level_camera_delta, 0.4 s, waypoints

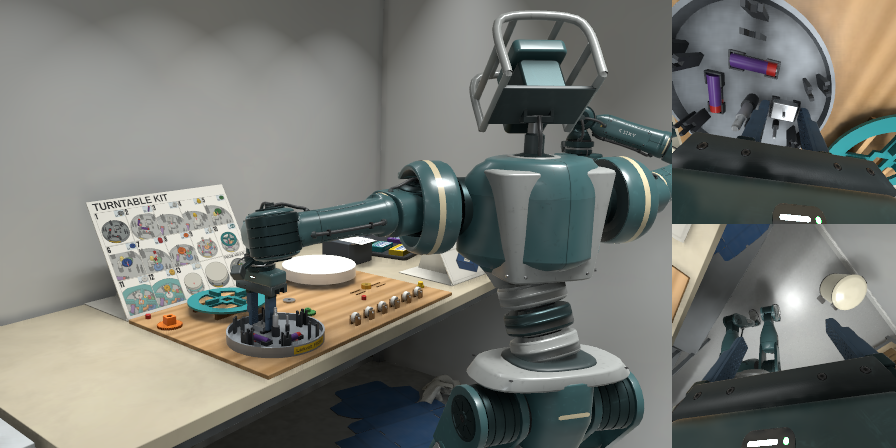R 599 268 1603, 0 100 -1, 97 0 25, 110. L -158 494 1344, 0 100 0, -77 0 64, 41. Base. Camera 531, 0 20 98, 100 -1 0

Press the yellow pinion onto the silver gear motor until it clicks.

L501484500500501500507 B500500500
